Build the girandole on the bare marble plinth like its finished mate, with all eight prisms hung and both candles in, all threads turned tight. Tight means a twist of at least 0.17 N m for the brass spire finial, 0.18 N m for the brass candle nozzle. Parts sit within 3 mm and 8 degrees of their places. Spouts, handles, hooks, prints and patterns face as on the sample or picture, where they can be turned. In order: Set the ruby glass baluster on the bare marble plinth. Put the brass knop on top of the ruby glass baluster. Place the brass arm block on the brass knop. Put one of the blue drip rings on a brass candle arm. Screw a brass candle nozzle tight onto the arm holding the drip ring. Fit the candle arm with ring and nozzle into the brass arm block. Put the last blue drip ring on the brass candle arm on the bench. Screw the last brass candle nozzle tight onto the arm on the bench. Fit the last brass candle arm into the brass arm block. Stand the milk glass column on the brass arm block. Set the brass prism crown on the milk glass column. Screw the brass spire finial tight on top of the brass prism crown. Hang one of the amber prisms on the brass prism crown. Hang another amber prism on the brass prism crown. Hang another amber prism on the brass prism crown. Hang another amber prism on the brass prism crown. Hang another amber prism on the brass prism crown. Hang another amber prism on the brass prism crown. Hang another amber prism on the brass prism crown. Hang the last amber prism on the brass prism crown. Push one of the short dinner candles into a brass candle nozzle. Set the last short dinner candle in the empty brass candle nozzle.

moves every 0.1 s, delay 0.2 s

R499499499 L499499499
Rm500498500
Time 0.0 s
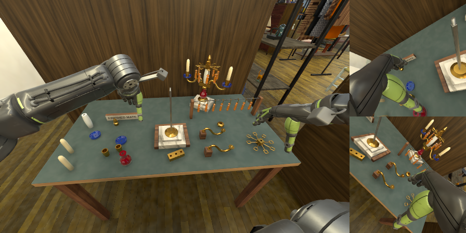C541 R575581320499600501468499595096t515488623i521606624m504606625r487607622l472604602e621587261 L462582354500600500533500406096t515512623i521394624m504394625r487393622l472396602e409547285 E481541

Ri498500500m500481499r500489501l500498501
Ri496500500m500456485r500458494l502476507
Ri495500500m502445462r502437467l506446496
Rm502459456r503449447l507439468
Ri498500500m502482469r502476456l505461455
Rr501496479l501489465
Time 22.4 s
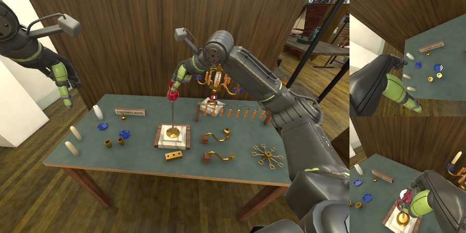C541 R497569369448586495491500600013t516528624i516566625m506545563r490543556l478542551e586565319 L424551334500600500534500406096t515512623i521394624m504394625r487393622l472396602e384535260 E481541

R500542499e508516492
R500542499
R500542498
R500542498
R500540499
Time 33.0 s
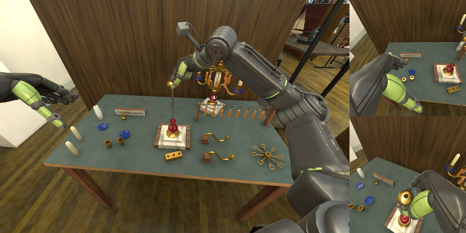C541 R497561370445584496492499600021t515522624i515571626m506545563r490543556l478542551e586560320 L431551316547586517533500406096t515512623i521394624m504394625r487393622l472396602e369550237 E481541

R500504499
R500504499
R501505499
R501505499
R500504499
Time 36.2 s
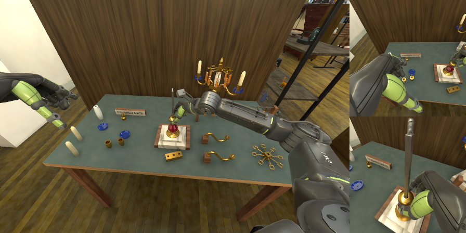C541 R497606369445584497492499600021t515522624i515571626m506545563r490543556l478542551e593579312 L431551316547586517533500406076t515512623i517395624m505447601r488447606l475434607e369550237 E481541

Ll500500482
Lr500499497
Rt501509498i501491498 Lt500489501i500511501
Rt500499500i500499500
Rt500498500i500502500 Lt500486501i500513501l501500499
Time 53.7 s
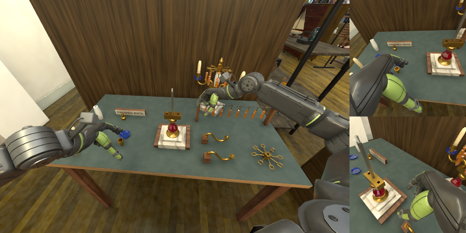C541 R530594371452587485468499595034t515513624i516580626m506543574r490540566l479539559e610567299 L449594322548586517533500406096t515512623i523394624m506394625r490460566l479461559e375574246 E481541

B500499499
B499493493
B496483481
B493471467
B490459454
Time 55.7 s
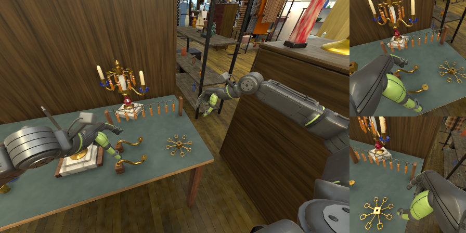C541 R530594371453587485468499595034t515513624i516580626m506543574r490540566l479539559e611567299 L450594322548586517533500406096t515512623i523394624m506394625r490460566l479461559e375574247 E481541

hold
hold
E504500
E523501
E554502
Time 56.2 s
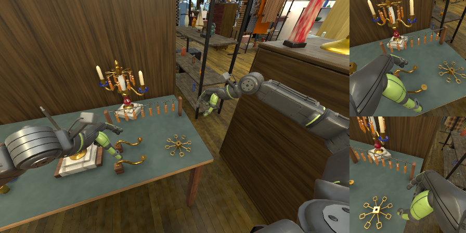C541 R530594371452587485469499595034t515513624i516580626m506543574r490540566l479539559e611567298 L450594322548586517533500405096t515512623i523394624m506394625r490460566l479461559e375574247 E481541

E588503
E612504
E620504
E611503
E586502
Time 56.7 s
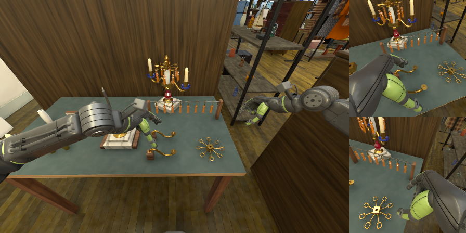C542 R588593343451587507512499599034t515513624i516580626m506543574r490540566l479539559e630566243 L495593334550586494489500401096t515512623i523394624m506394625r490460566l479461559e395573299 E507542

hold
L499499499
hold
hold
hold
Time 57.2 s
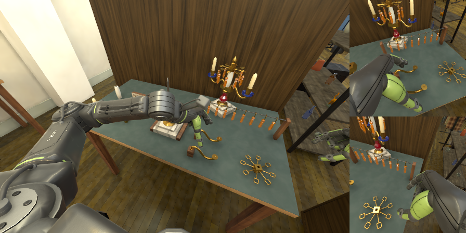C542 R618593312455587521541499591034t515513624i516580626m506543574r490540566l479539559e629566204 L527593331546586480460500408096t515512623i523394624m506394625r490460566l479461559e420573326 E524542

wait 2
L489502506501496501500t500492501i500508501m500508500
L478505513501492503500t500488501i500512501m500512500
L468508520501488504500t500485501i500513500m500512500
L461511524502486505500t500489500i501510500m500512500
L457512527502484506500t500494501i500502500m500503500
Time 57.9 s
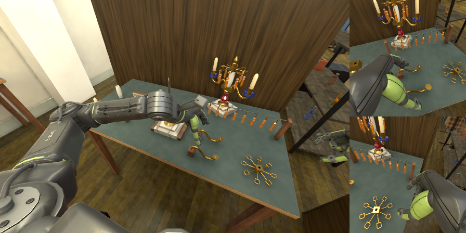C542 R618593312455587521541499591034t515513624i516580626m506543574r490540566l479539559e629566204 L521595335545588484467500406084t515503624i523405626m506403625r490460566l479461559e415573324 E524542

L454513529501482507500t500497500i500503500m500504500
L454513530501482507500t500493500i500503500m500502500e476493486
L454513531500482507500t500486499i500508500m500506499r500500497l500500498e479493487
L454513531500482507500t500498500i500502500m500502500r501500500l500501500e482494488
L454514530499482507500t500505500i500499500r500500501l500500501
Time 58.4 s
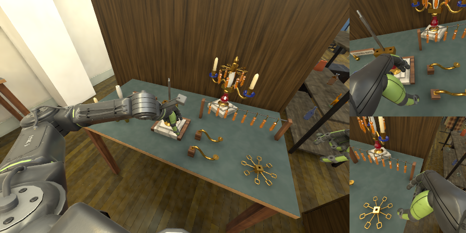C542 R619593312455587521541499591034t515513624i516580626m506543574r490540566l479539559e629566204 L497602351537593500498500400064t515491625i524413625m506412625r490460566l479461559e402570316 E524542

L454513530499482507500
L454513530499482507500m500499500
L455513531499482507500
L455513531498482506500
L455513531497483506500
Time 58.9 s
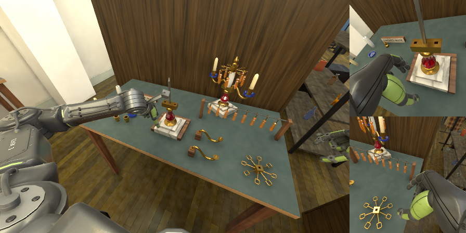C542 R619593312455587521541499591034t515513624i516580626m506543574r490540566l479539559e629566204 L471611368524597508532500405065t515493624i524413625m506413625r490460566l478461560e396569311 E524542

L454514531497482506500e503499503
L455514531497482506500
L456513532497483506500
L456515532496483506500
L457515532496482505500
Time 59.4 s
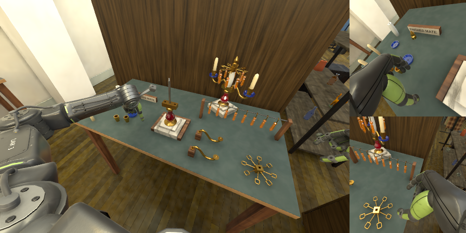C542 R619593312455587521541499591034t515513624i516580626m506543574r490540566l479539559e629566204 L446618386510599507562499421065t515493624i524413625m506413625r490460566l478461560e398569313 E524542

L461515531496483504500
L468514528497486504500
L482515522499492503500
L495514516500496502500
L501509508
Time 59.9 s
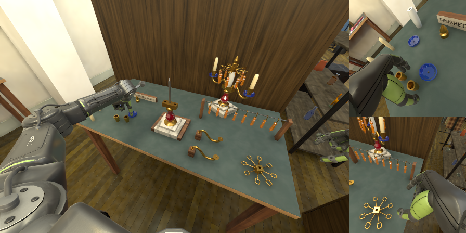C542 R619593311455587521541499591034t515513624i516580626m506543574r490540566l479539559e629566203 L425627402501600501582499443065t515493624i524413625m506413625r490460566l478461560e409573320 E524542

hold
L500499499
hold
hold
hold
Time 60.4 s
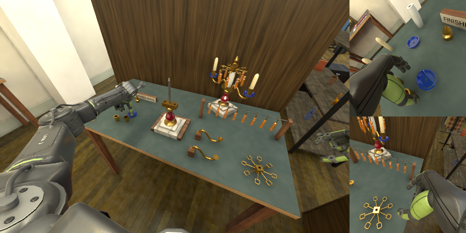C542 R619593311455587521541499591034t515513624i516580626m506543574r490540566l479539559e629566203 L425631405500600501583500444065t515493624i524413625m506413625r490460566l478461560e412575321 E524542

L501499500
hold
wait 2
L505502505
L510506512
L512511513e523502511
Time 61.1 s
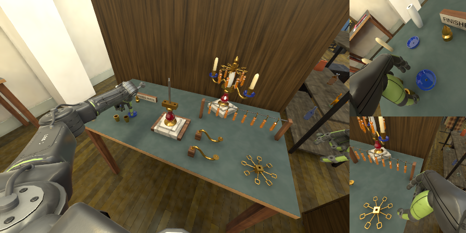C542 R619593311455587521541499591034t515513624i516580626m506543574r490540566l479539559e629566203 L425631405500600501583501444065t515493624i524413625m506413625r490460566l478461560e414575322 E524542

L509515510500500500500
L505515507
L502514502
L500508500
hold
